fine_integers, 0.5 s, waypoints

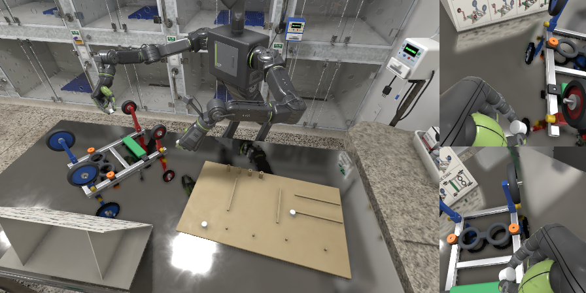R 691 -113 173, -1 72 -69, 89 -31 -34, 5, tips 16 32 124, 16 61 125, 6 45 63, -10 43 56, -22 42 50. L 570 201 115, -2 -71 -70, -88 -31 34, 5, tips 15 -33 124, 15 -61 125, 6 -45 62, -10 -43 56, -22 -41 51. Base. Camera 930 784 725, -52 -51 -69, -71 71 1
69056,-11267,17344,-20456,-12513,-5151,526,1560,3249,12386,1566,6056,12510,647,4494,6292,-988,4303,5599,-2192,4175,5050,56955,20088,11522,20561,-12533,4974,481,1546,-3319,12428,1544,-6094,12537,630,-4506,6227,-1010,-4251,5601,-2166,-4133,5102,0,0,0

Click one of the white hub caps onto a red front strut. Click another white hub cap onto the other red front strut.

64322,-16508,17637,-17004,-10034,-7024,0,1578,4228,12088,1733,4969,12173,641,4449,6293,-1004,4284,5589,-2157,4177,5040,59368,18755,13015,17023,-10130,6852,0,1729,-4417,12114,1720,-5070,12225,625,-4510,6222,-1023,-4276,5567,-2125,-4132,5104,4,21,-4
